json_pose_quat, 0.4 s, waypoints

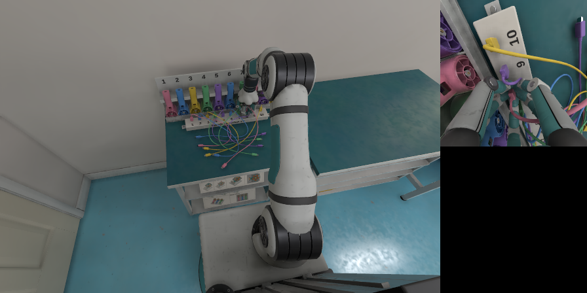R 691 -85 44, 0 0 -100, -33 94 0, 9, tips 0 -14 145, 9 -3 143, 6 8 143, -7 11 144, -11 -3 144. Base. Head -10 56. Camera 13 174 756, 55 -10 -83, -17 -99 0
{"arm": {"position": [0.691, -0.085, 0.044], "rotation": [0.002, 0.166, -0.986, 0.002], "gripper": 0.009, "thumb": [0.000, -0.014, 0.145], "index": [0.009, -0.003, 0.143], "middle": [0.006, 0.008, 0.143], "ring": [-0.007, 0.011, 0.144], "little": [-0.011, -0.003, 0.144]}, "base": [0.000, 0.000, 0.000], "head": [-0.172, 0.973]}

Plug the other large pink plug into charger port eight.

{"arm": {"position": [0.691, -0.086, 0.042], "rotation": [0.001, 0.168, -0.986, 0.002], "gripper": 0.033, "thumb": [0.000, -0.026, 0.147], "index": [0.025, -0.008, 0.148], "middle": [0.014, 0.019, 0.147], "ring": [-0.016, 0.021, 0.147], "little": [-0.023, -0.008, 0.147]}, "base": [0.000, 0.000, 0.001]}
